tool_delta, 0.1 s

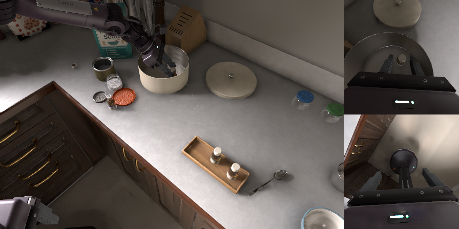R -192 373 19, 0 100 0, 6 0 -100, 110. L -10 580 650, 63 78 -7, -11 -1 -99, 44. Camera 645, -1 80 60, 100 1 0

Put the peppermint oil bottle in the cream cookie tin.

R500500500 L500500500500500500500
